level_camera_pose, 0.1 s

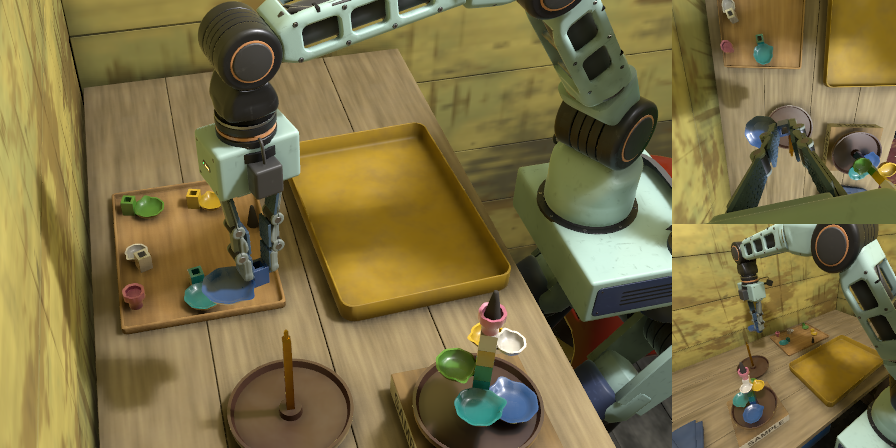R -95 731 764, 0 100 -1, 87 1 49, 18. Base. Camera 1746, 0 66 75, 100 0 0
R476683441500600499587501549018 B500500500

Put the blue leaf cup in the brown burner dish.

R482682430499600499597501524000
